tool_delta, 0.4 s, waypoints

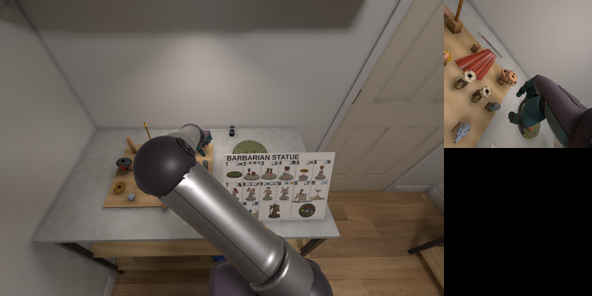R -83 674 588, 23 97 1, -10 1 100, 24, tips 15 20 124, 15 74 125, 6 43 74, -10 40 66, -21 39 59. Base. Camera 828, 0 75 66, 100 0 0

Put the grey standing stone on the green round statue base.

R513500552505496522501t500500500i500500500m500500500r500500499l500500500 B500500500
